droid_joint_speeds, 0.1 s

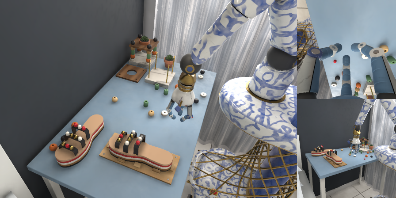R joints -59 33 -24 125 30 27 36, 354 232 864, 1 1 -100, 91 -42 1, 24, tips 0 -20 147, 17 10 147, -17 10 147. Torso joints 565. Base. Camera 228 874 1490, 29 -70 -65, -90 -43 6

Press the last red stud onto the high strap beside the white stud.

[0.61, -0.13, 0.36, 0.61, 0.21, -0.58, -0.61, 0.83, 0.000, 0.000, 0.000, 0.000, 0.000, 0.000, 0.000, 0.000, 0.000, 0.000, 0.000, 0.000, 0.00]
